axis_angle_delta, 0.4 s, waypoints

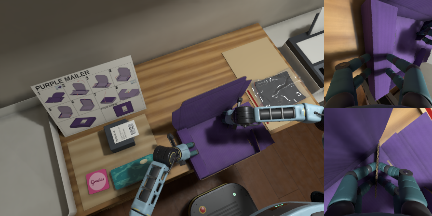R 513 -110 23, 23 -16 -96, -59 -81 -1, 0, tips 19 -6 128, 19 5 127, -19 4 129, -19 -8 130. L 441 150 48, 0 -55 -83, -1 -83 55, 33, tips 19 26 131, 19 -24 131, -19 -23 130, -19 26 131. Base. Camera 320 331 1030, 35 -14 -93, -39 -92 0

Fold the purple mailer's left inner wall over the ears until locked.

right position: 0.0 0.0 -1.4; rotation: 0.32 0.93 0.16 2.6; thumb: 0.0 2.5 -1.7; index: 0.0 -3.7 -3.0; middle: 0.0 -3.8 -3.4; ring: 0.0 4.0 -3.4
left position: 0.2 -0.3 -1.2; rotation: 1.00 0.01 0.00 18.8; gripper: 1.8; thumb: 0.0 -0.5 -0.1; index: 0.0 0.7 -0.1; middle: 0.0 0.6 -0.1; ring: 0.0 -0.7 -0.2
base: 0.0 0.0 0.0
